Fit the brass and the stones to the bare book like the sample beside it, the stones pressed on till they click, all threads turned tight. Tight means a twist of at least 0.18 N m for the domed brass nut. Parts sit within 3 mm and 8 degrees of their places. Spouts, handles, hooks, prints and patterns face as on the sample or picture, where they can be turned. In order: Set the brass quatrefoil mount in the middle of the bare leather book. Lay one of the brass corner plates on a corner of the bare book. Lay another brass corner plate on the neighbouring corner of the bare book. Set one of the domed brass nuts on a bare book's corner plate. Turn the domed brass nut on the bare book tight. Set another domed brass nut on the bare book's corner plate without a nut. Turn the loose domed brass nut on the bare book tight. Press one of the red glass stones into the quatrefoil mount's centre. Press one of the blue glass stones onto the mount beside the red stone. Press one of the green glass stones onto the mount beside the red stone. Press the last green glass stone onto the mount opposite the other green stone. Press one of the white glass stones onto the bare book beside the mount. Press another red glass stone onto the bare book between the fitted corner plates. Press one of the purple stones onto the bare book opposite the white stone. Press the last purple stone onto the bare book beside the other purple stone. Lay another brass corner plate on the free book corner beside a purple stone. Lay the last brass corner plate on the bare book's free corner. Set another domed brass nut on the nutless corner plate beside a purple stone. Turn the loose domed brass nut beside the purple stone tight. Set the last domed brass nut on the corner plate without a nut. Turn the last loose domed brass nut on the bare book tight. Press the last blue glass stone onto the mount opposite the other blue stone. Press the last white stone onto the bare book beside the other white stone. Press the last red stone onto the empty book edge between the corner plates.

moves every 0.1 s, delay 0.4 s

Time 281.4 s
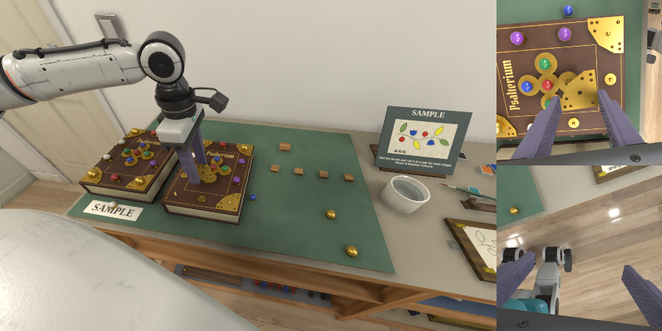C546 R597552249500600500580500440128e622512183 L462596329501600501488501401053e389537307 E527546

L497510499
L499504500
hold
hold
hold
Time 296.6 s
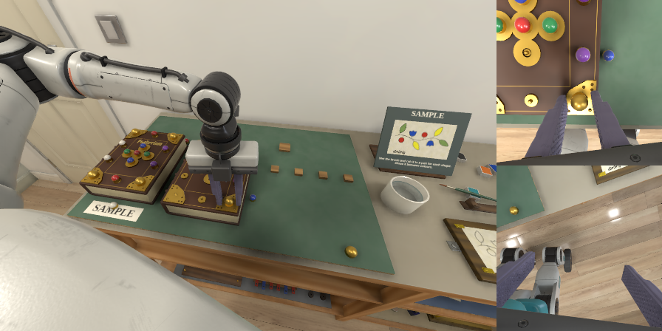C546 R597553249500600500580500440128e622512183 L488605316500600500600500509035e414530324 E527546

L500500500500489499500
hold
hold
L500500500500500500465
hold
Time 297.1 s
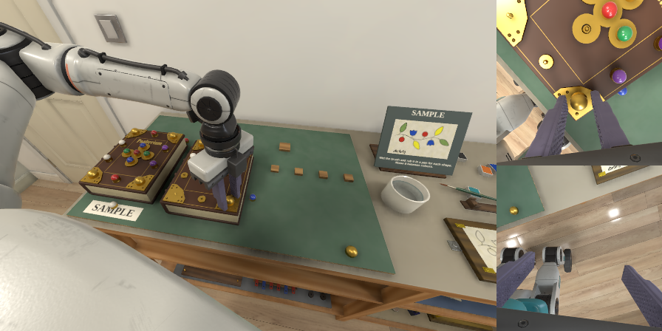C546 R597553249500600500580500440128e622512183 L488605316500600500561500579035e414529323 E527546

hold
hold
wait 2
L500500501500504500500
L500500501500524500500
L500500501500544500500e501498500
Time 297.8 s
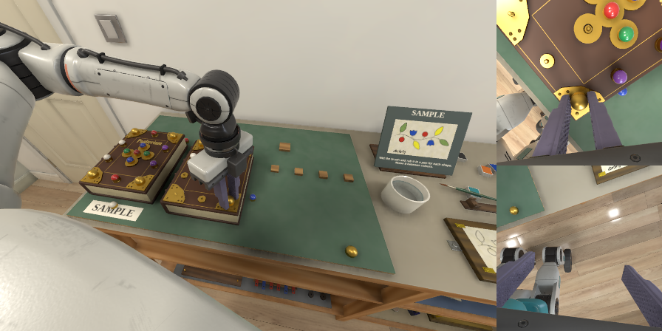C546 R597553249500600500580500440128e622512183 L488605316500600500561500579025e414529323 E527546

L500500501500553500500
L500500501500555500500
L500500501500556500500
L500500501501556500500
L500500501501555500500e500499500
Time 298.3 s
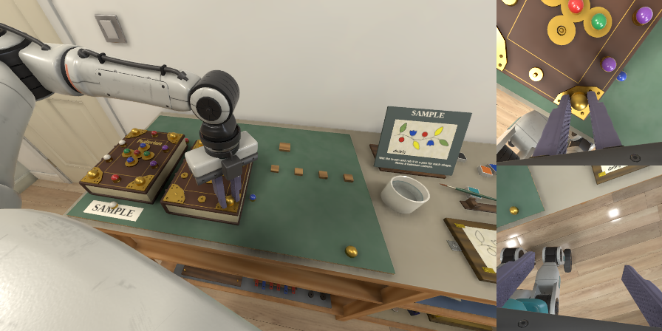C546 R597553249500600500580500440128e622512183 L488605316500600500594500534025e414529323 E527546

L500500501500555500500
L500500501500556500500
L500500501500556500500
L500500501500555500500e499499500
L500500501500555499500
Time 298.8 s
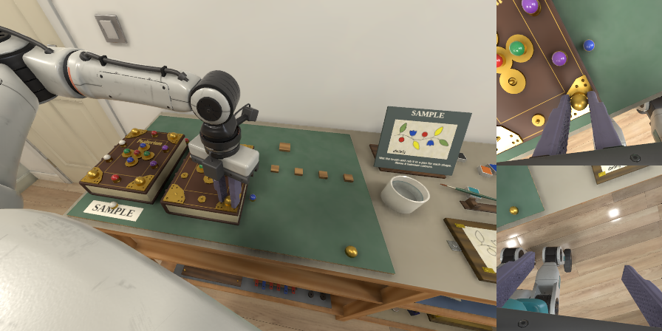C546 R597553249500600500580500440128e622512183 L488605316500600500576500435025e414530324 E527546

L500500501500556499500
L500500501501556500500
L500500501501555500500e500499500
L500500501500555500500
L500500501500556500500
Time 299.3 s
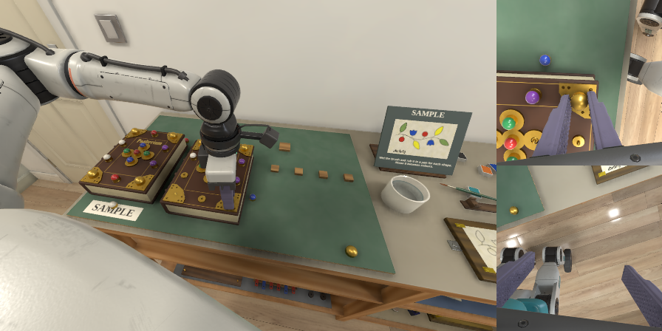C546 R597553249500600500580500440128e622512183 L488605316500600499491499400025e414531324 E527546

L500500501500556500500
L500500501500555500500e498499500
L500500501500555499500
L500500501500556499500
L500500500500556500500
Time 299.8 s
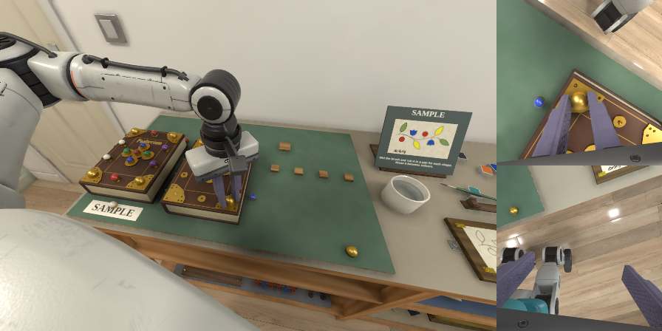C546 R597552249500600500580500440128e622512183 L488604316499600500405499469025e414533324 E527546

L500500500500555500500e500498500
L500500499500555500500
L499500500500556500500
L499500500500552500511
L499500500500532500500
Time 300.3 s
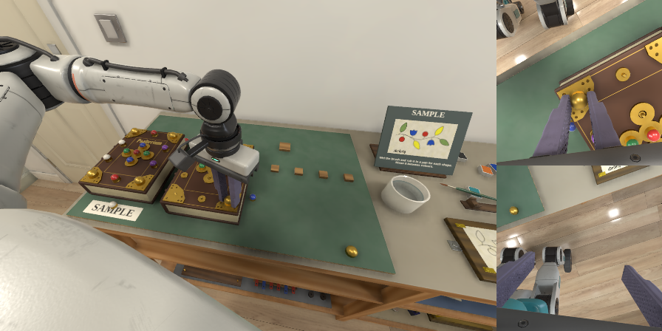C546 R597552249500600500580500440128e622512183 L489604316500600500426500567024e414533324 E527546

L499500500500511500500
hold
hold
hold
hold
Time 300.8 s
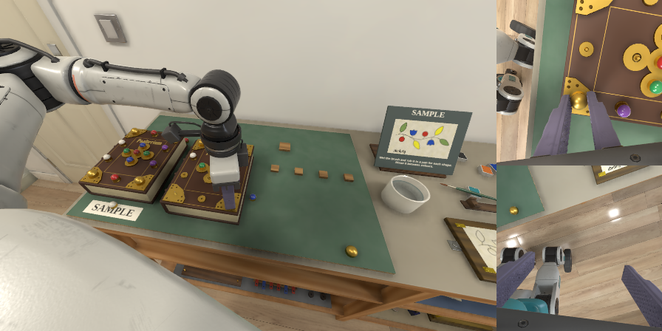C546 R597552249500600500580500440128e622512183 L489604316500600500488500599023e414534324 E527546

hold
L500500500500496500500
L500500500500477500500e502497500
L500500500500456500500
L500500501500446500500
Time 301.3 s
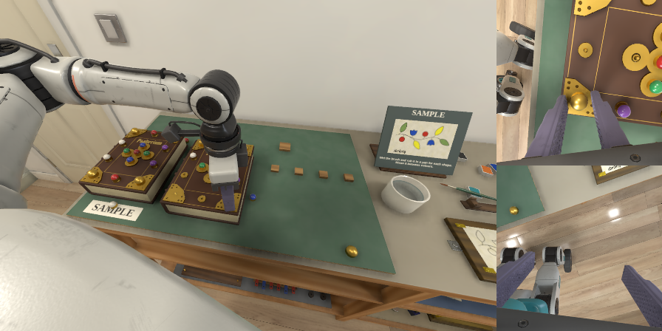C546 R597552249500600500580500440128e622512183 L488605316500600500487500599035e414534324 E527546

L500500500500444500500e502498500
L500500500500444500500
L500500500500445500500e501495499
L500500500500445500500
L501499500500444500500
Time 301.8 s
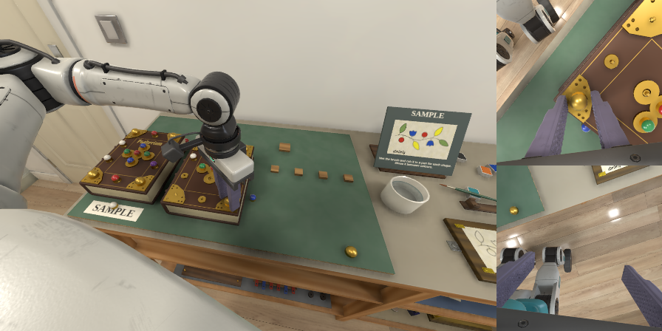C546 R597553249500600500580500440128e622512183 L488605316500600500422500562035e414534324 E527546

L500500499500444500500
L500501500500445501500
L500500500500445500500e501496500
L500500500500444500500
L499500500500444500500
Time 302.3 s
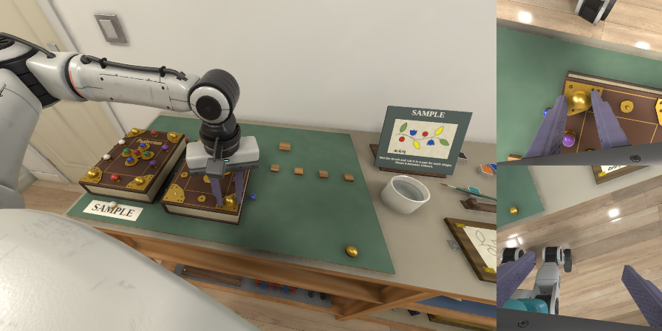C546 R597552249500600500580500440128e622512183 L488604316500600500407500462035e414532324 E527546

L500500500500445500500e502499500
L500500500500445500500
L500500500500445500500e501495499
L500500500500444500500
L500499500500444500500
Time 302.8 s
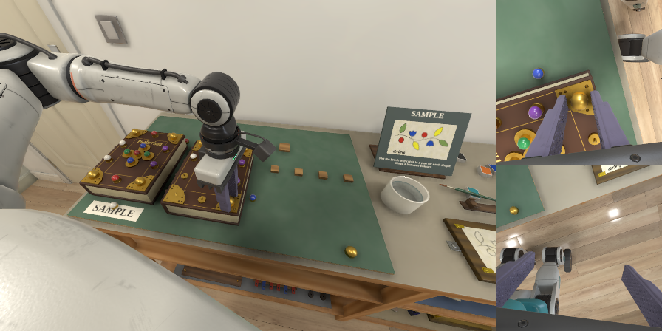C546 R597553249500600500580500440128e622512183 L488605316500600500487500401035e414532324 E527546

L500499500500445500500
L500500500500445500500e499496500
L501500500500444500500
L501500500500444500500
L500501500500445500500
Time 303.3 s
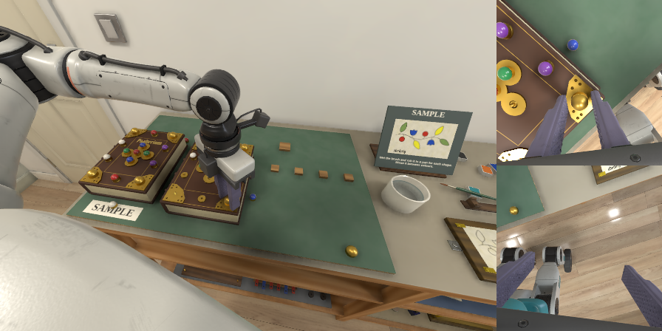C546 R597552249500600500580500440128e622512183 L488604316500600500573500432035e414530323 E527546

L499500500500445500500e499496499
L499500500500445500500
L500500500500448500500
L501500500500468499500
L500500500500489499500
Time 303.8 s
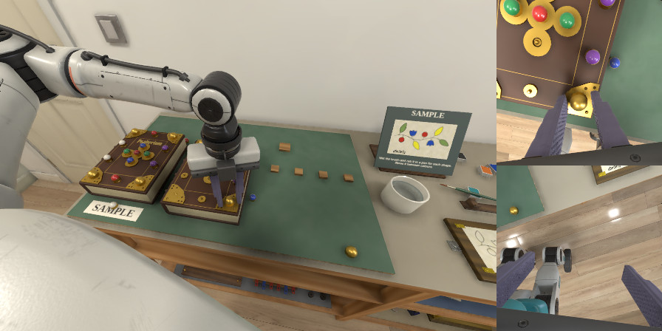C546 R597553249500600500580500440128e622512183 L488605316499600500592501540035e414529323 E527546

hold
hold
L500500500500500500465
hold
hold
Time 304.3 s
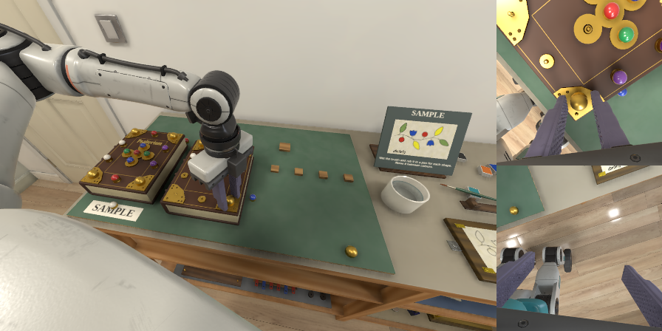C546 R597553249500600500580500440128e622512183 L488605316500600500561500579035e414529323 E527546

hold
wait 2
L501500500500504500500
L501500500500524500500
L501500500500545500500e501498500
L500500500500553500500
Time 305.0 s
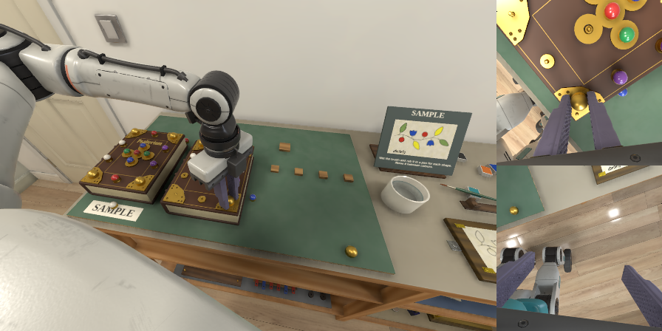C546 R597553249500600500580500440128e622512183 L488605316500600500561500579024e414529323 E527546

L500500500500555500500
L500500500500556500500
L500500500500556500500e501502501
L500500500500555500500
L500500500500555500500
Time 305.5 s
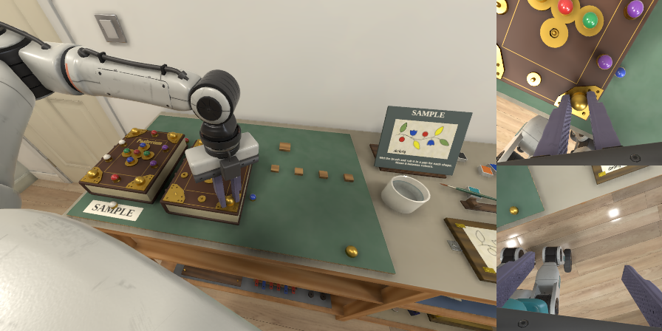C546 R597552249500600500580500440128e622512183 L488605316500600500597500525023e414529323 E527546

L500500500500556500500e501501500
L500500500500556500500
L500500500500555500500
L500500500500555500500e499500500
L500500501500556500500
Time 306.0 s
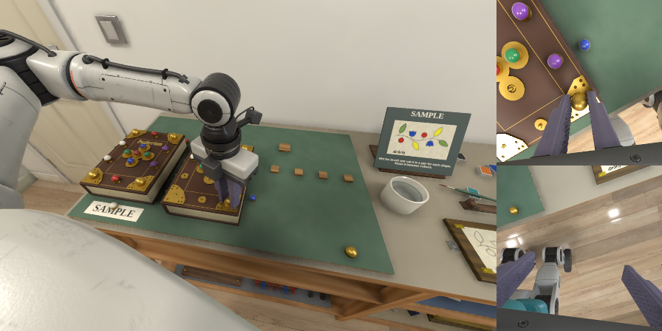C546 R597553249500600500580500440128e622512183 L488605316500600500569500428023e414531324 E527546

L500500501500556500500
L500500501500555500500
L500500501500555500500e499500500
L500500501500556500500
L500500501500556500500
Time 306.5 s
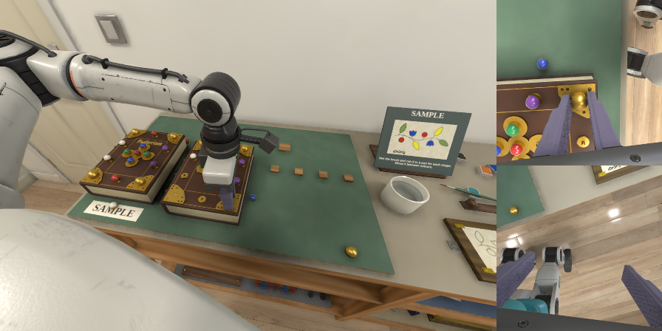C546 R597553249500600500580500440128e622512183 L488605316500600500481500402023e414532324 E527546

L500500501500555500500e499501500
L500500501500555500500
L500500501500556500500
L500500501500556500500e500500500
L500500501500555500500
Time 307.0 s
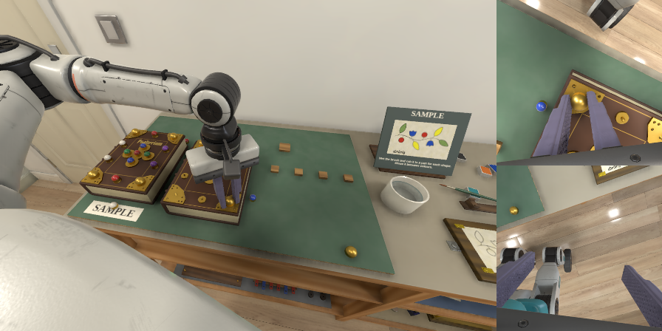C546 R597553249500600500580500440128e622512183 L488605315500600500402500478023e414533324 E527546

L500500501500555500500
L500500501500556499500
L501500501500552499512e499498499
L501500501500532500500
L501500501500511500500
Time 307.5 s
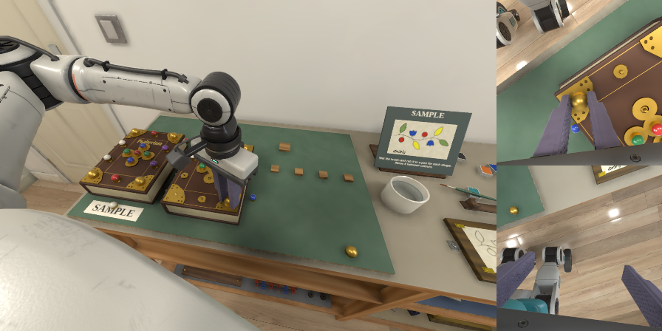C546 R597553249500600500580500440128e622512183 L488605316499600500426500567023e414534324 E527546

hold
hold
hold
L500500499500496500500
L500500499500478500500
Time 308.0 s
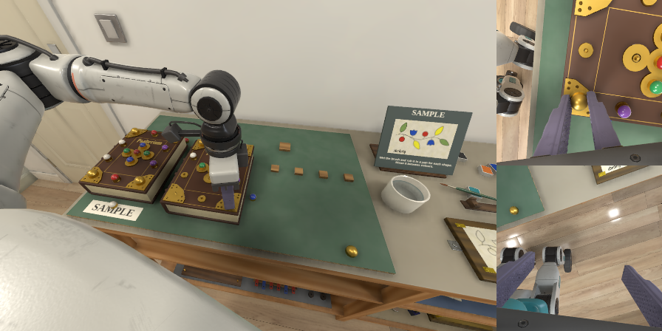C546 R597552249500600500580500440128e622512183 L488605316500600500488500599033e414533324 E527546

L500500500500459500500
L499500500500451500500
L499500500500449500500
L500500500500448500500e501497500
L500500500500448500500
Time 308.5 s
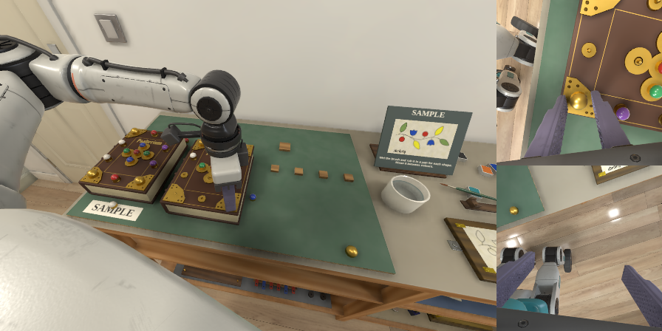C546 R597552249500600500580500440128e622512183 L489605316500600500473500596035e414533324 E527546

L500500500500449500500
L500501500500449500500e502498500
L500500500500448500500
L501500500500448500500
L500500500500449500500e502498500
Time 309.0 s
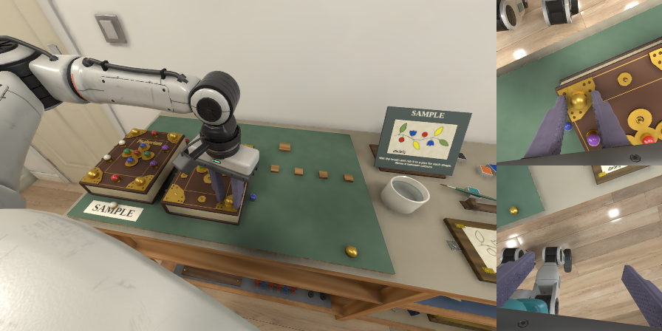C546 R597553249500600500580500440128e622512183 L488605316500600500403500523035e414534324 E527546

L500500500500449500500
L500500500500448500500
L500500500500448500500e502498500
L500500500500449500500
L500500500500453500500
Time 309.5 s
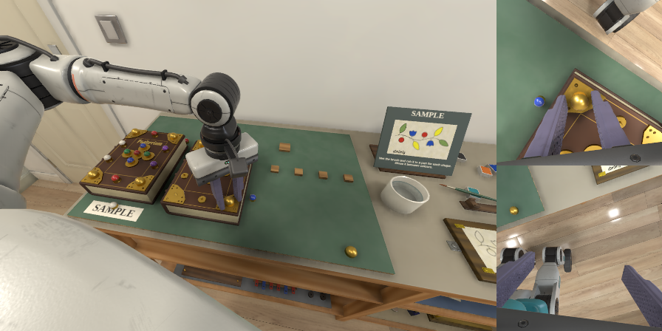C546 R597553249500600500580500440128e622512183 L488605316500600500420500440035e414533324 E527546

L499500500500470500500e500496499
hold
hold
L501500500499500500500
hold
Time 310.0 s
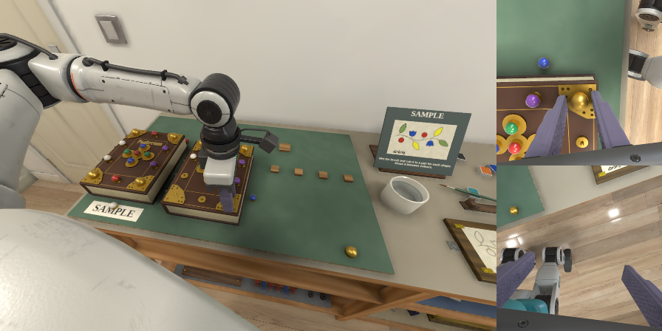C546 R597553249500600500580500440128e622512183 L488606316500600500503500400035e414533324 E527546

L500500500
L500500499500500500478
hold
L500500500
hold
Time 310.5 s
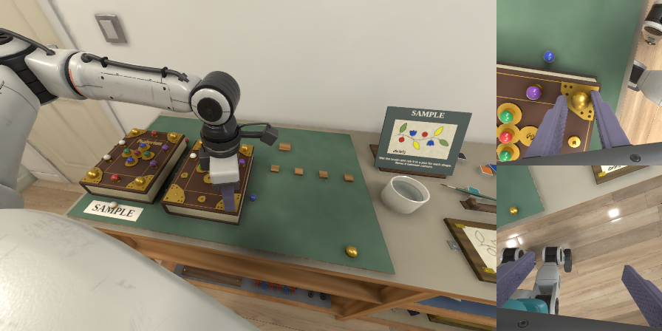C546 R597553249500600500580500440128e622512183 L488605316500600500513500401035e414531324 E527546

hold
hold
L500500501500504500500
L500500501500520500500
L500500501500537500500
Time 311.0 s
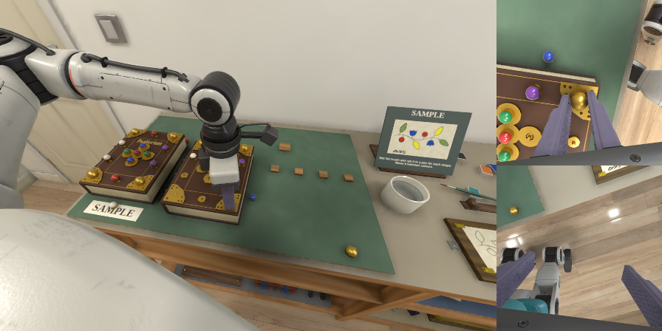C546 R597553249500600500580500440128e622512183 L488605316500600500513500401024e414531324 E527546

L500500501500545500500
L500500501500547500500
L500500501500547500500e499499500
L500500501500547500500
L500500501500547500500
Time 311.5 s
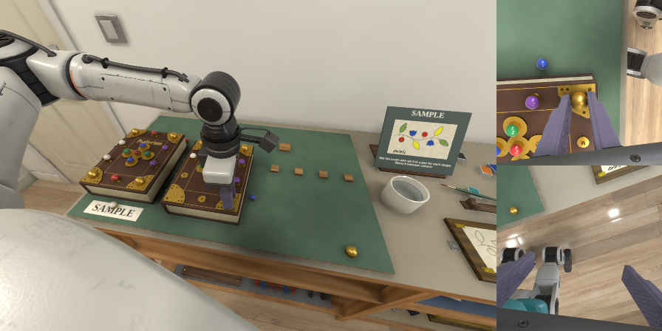C546 R597553249500600500580500440128e622512183 L488605316500600500475500403023e414532324 E527546

L500500501500547500500
L500500501500547500500e499499500
L500500501500545499500
L500500501500537499500
L500500501501527500500
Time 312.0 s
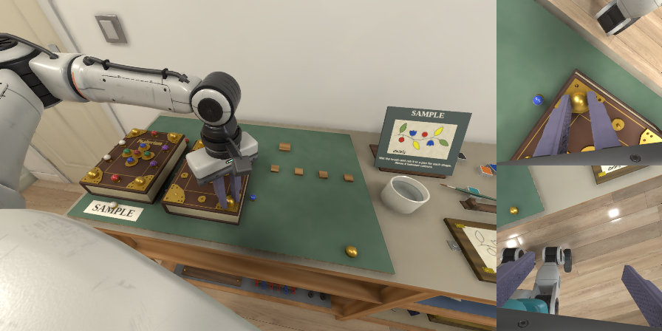C546 R597553249500600500580500440128e622512183 L488605315500600500409499459023e414533324 E527546

L500500501501517500500
L500500501500510500500
L500500501500508500500
L500500501500508500500
L500500501500507500500
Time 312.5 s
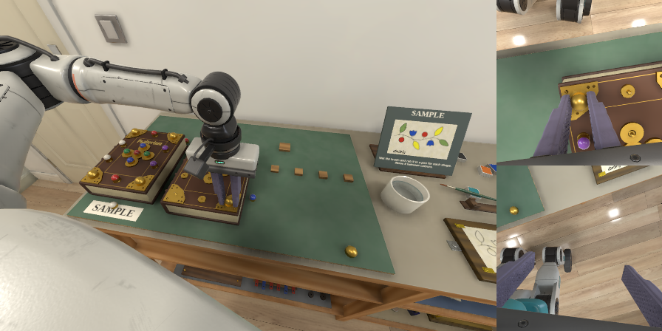C546 R597553249500600500580500440128e622512183 L488605315500600500403500526023e414533324 E527546

L500500501500508500500
L500500501500514500500
L500500501500519499500e499498499
L500500501500522499500
L500500501500523500500
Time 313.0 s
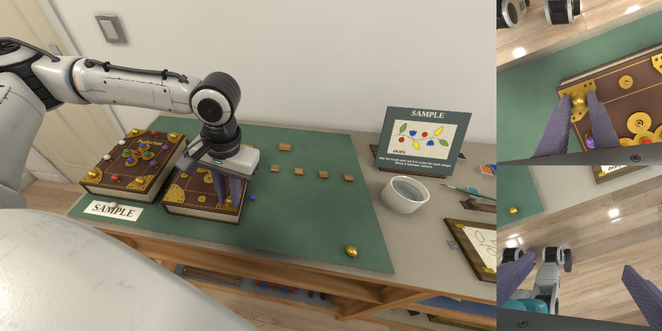C546 R597553249500600500580500440128e622512183 L488605316499600500409500540023e414534324 E527546

L500500501500523500500
L501500501501522500500
L500500501501522500500
L500500501500522499500
L500500501500517500500
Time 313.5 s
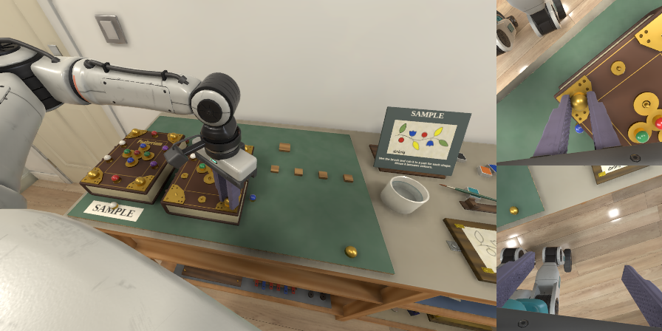C546 R597553249500600500580500440128e622512183 L488605316500600499431500572023e414534324 E527546

L500500500500499500500
hold
hold
hold
hold
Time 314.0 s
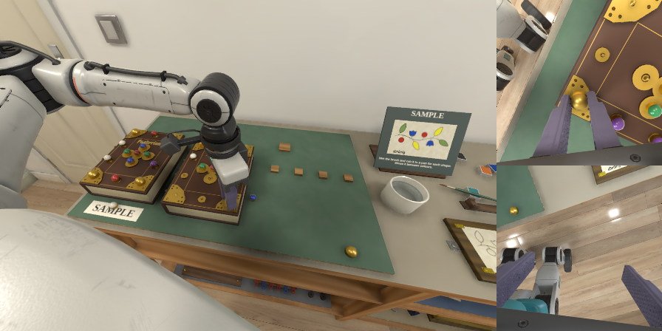C546 R597553249500600500580500440128e622512183 L488605316500600500458500591024e414535324 E527546

L500500500500506500500
L500500500500511500500
L499500500500509500500
hold
hold
L500500500500501501511
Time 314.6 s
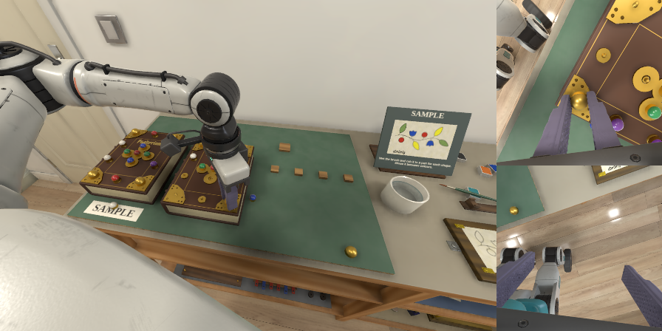C546 R597553249500600500580500440128e622512183 L488605316500600500456500590024e414535324 E527546

hold
L500500500500501500500
hold
hold
hold
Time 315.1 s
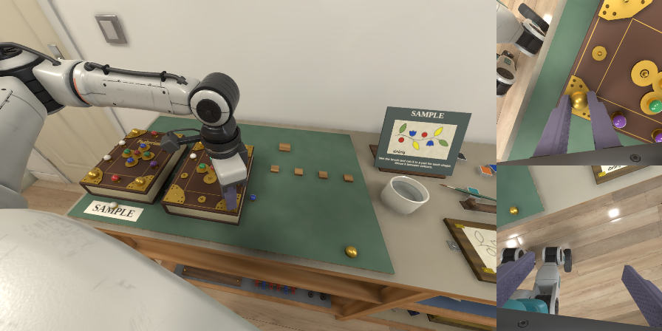C546 R597553249500600500580500440128e622512183 L488605316500600500462500593024e414535324 E527546

hold
hold
L500492500
L501484499500499500500
L509481497500493500500
L520483494500484500504
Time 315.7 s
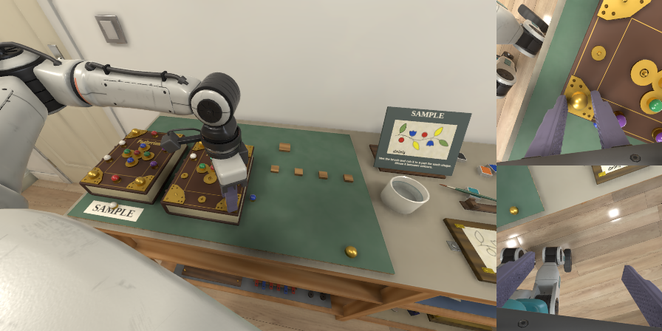C546 R597553249500600500580500440128e622512183 L488605316500600500463500593035e414535324 E527546

L534491489500472500500e538486510
L547497484500462500500
L553500481500457500500
L555500482500455500500
L554500482500455499500
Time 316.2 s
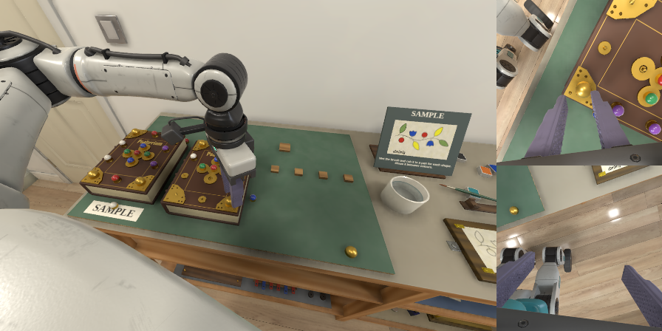C546 R597553249500600500580500440128e622512183 L495598314500600500447500585035e423530327 E527546

L554500481500455499500e558491493
L555500481500454499500e557489488
L555500481500454499500
L554503482500455499500
L553508482500456499500
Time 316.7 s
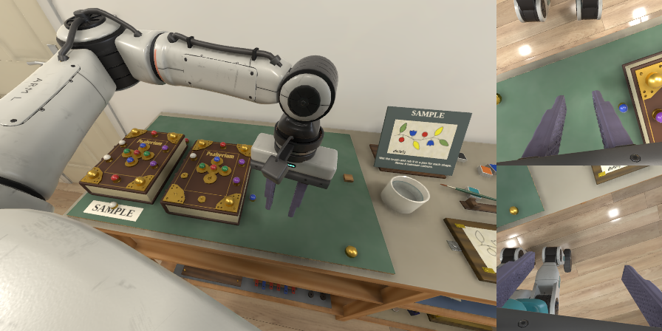C546 R597553249500600500580500440128e622512183 L521597305499600500404500527039e450526329 E527546

L545521485500463500500
L534533489501471500500e533514482
L520533494501483499500e518514490
L508525498500493499500e507512497
L501513501500498499500
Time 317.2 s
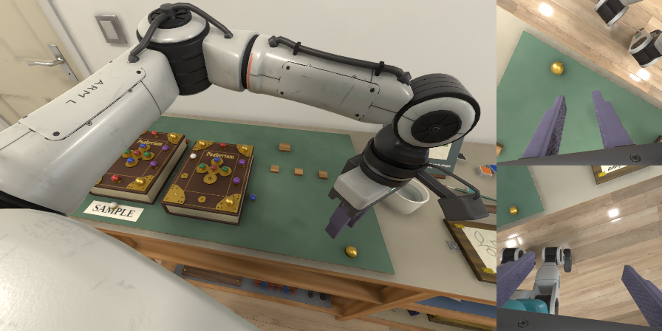C546 R597553249500600500580500440128e622512183 L551599294500600500417499445039e480525320 E527546

hold
hold
hold
hold
L501507501
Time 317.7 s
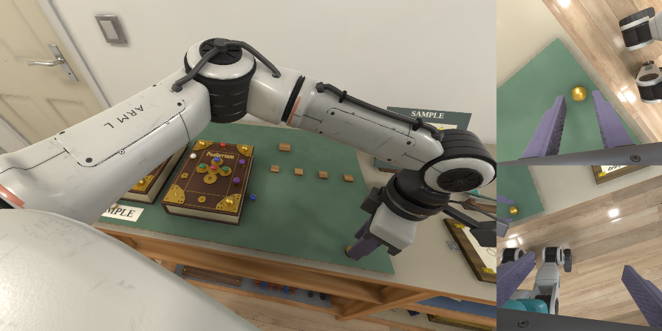C546 R597553249500600500580500440128e622512183 L561613291499600500436500423039e491531314 E527546

L502513501
L501516500
L500516500
L500512500500500499500
L500508500
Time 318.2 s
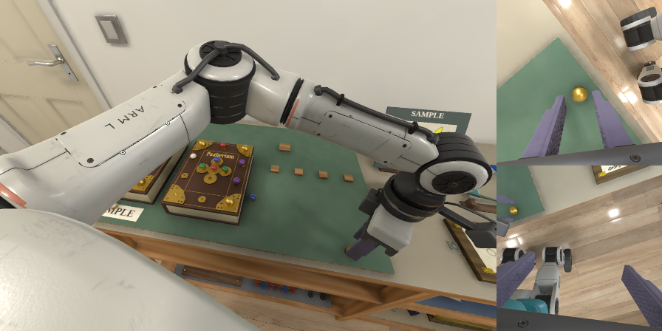C546 R597553249500600500580500440128e622512183 L561615291500600500436500423039e491533314 E527546

L500504500
hold
hold
L500500500500500500461
hold
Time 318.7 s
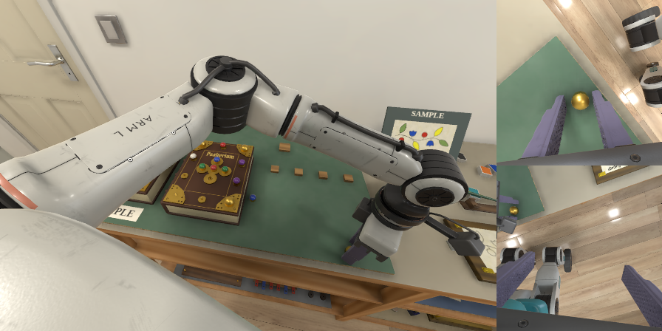C546 R597553249500600500580500440128e622512183 L561621291500600500436500423039e491536314 E527546

hold
hold
hold
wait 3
L491489502500493500500
L479477505500486500500
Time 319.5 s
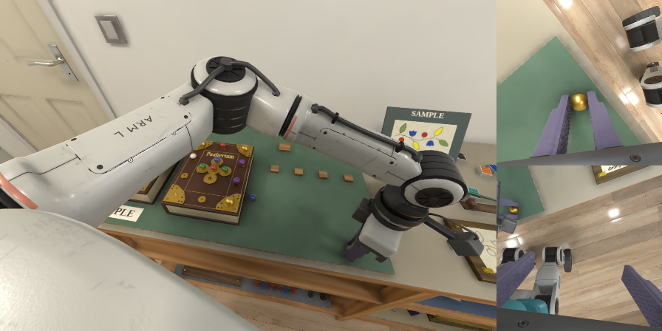C546 R597553249500600500580500440128e622512183 L561621291501600500436500423024e491536314 E527546

L466467510500477500500e467472517
L455461513499469501500e457468518
L448461515499464501500e451469516
L445465515499462501500e446473513
L441477516499459501500e441479510
L437489517499456502500
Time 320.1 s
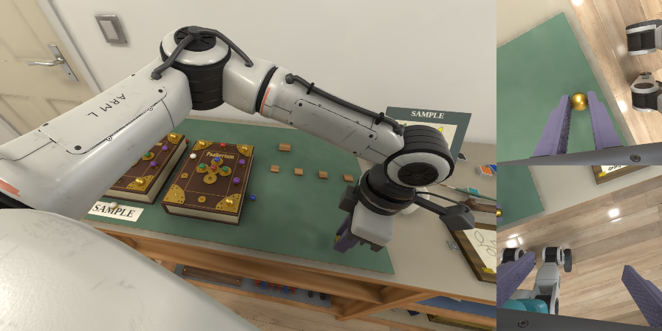C546 R597553249500600500580500440128e622512183 L547608295501600500465501406024e478525321 E527546

L435496518499455502500
L435499519500455501500
L435500519500455501500e431499491
L435500518499455501500e430503484
L434500518499454501500
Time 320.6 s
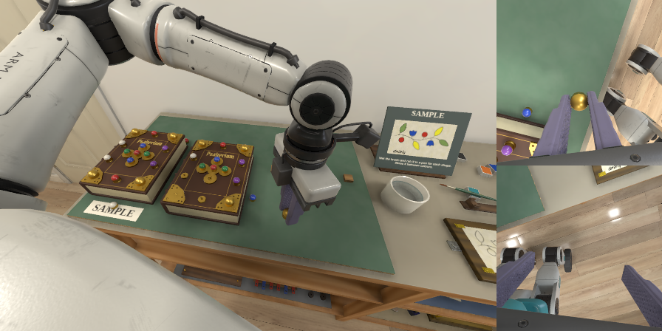C546 R597553249500600500580500440128e622512183 L515597304501600500542500409024e444515326 E527546

L434501518500454502500
L435501518500455502500
L436501518500456501500
L444503516500462501500
L456506512499470502500
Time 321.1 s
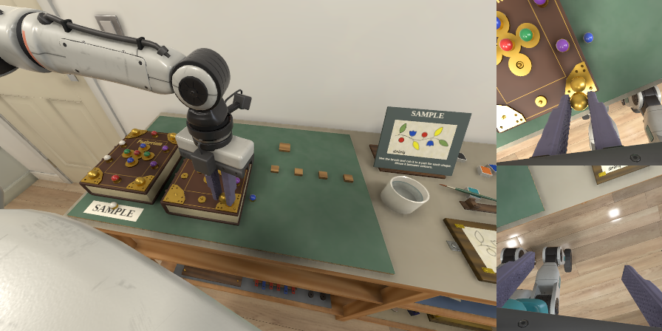C546 R597553249500600500580500440128e622512183 L479597314501600500596499472024e404521316 E527546

L474511508500482502500
L489514503500493501500
L497509501500498501500
hold
hold
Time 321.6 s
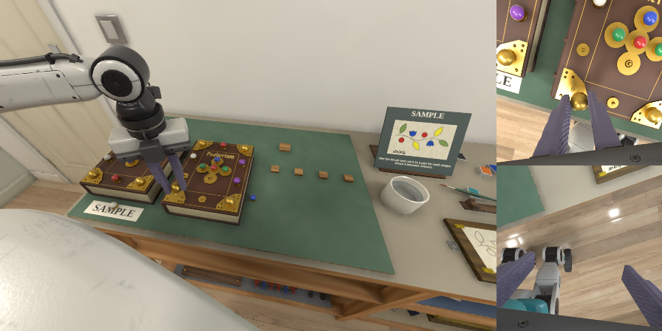C546 R597553249500600500580500440128e622512183 L454600321500600500594500533024e382536298 E527546

hold
L499502501
L499504502
L500505502
L500505501
L500505500
